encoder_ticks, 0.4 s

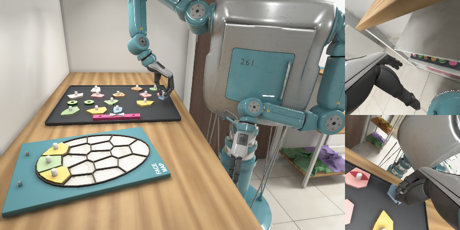R joints 37 126 -90 140 -51 40 51, 98 -364 858, 0 0 -100, -24 97 0, 3, tips 15 39 124, 24 56 126, 7 58 125. L joints 13 9 -72 109 -22 -92 70, 268 -21 681, -13 0 -99, -99 0 13, 96, tips 15 12 123, 21 -106 124, 4 -106 125. Torso joints 264. Base. Camera 975 -53 1181, -87 -26 -42, -31 95 6
2467,3477,1029,3641,1472,2502,2625,3,15,39,124,24,56,126,7,58,125,2196,2149,1231,3284,1800,1004,2844,96,15,12,123,21,-106,124,4,-106,125,264,0,0,2048

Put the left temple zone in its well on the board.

2495,3418,1190,3532,1570,2589,2769,0,16,46,122,23,52,124,6,55,124,2196,2149,1231,3284,1800,1005,2844,96,15,12,123,21,-106,124,4,-106,125,264,0,0,2048
